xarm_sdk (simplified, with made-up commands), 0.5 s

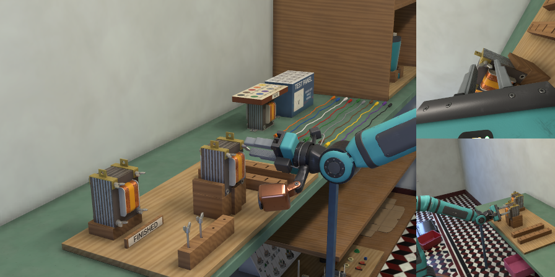R 728 107 183, 99 15 1, 9 -59 -80, 34. Base. Camera -61 1214 653, 61 -73 -31, -77 -64 -3
arm.set_servo_cartesian([728.1, 107.3, 182.7, -89.6, -36.5, -81.6])
arm.set_gripper_position(265)
base.move(0.0, 0.0, 0.0)

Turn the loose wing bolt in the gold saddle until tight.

arm.set_servo_cartesian([728.1, 107.5, 182.5, -89.9, -75.2, -81.5])
base.move(0.0, -0.1, 0.0)
